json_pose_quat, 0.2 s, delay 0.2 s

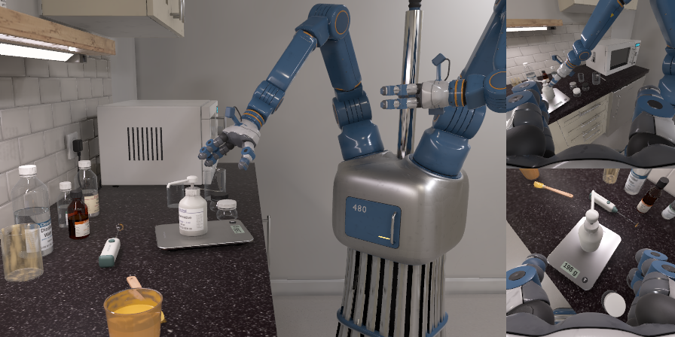R 613 -169 183, 73 0 -69, 1 -100 0, 110, tips 0 -67 116, 15 66 117, -15 65 117. L 352 149 341, 19 -98 -7, -98 -19 1, 115, tips 0 72 116, 15 -71 117, -15 -71 117. Camera 1378 661 379, -71 -68 -19, -69 72 0
{"right": {"position": [0.613, -0.169, 0.183], "rotation": [0.001, -0.918, -0.004, -0.397], "gripper": 0.110, "thumb": [0.000, -0.067, 0.116], "index": [0.015, 0.066, 0.117], "middle": [-0.015, 0.065, 0.117]}, "left": {"position": [0.352, 0.149, 0.341], "rotation": [0.436, 0.567, -0.461, 0.525], "gripper": 0.115, "thumb": [0.000, 0.072, 0.116], "index": [0.015, -0.071, 0.117], "middle": [-0.015, -0.071, 0.117]}}

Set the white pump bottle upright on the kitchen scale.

{"right": {"position": [0.613, -0.169, 0.186], "rotation": [0.001, -0.918, -0.003, -0.396], "index": [0.015, 0.065, 0.118], "middle": [-0.015, 0.066, 0.117]}}
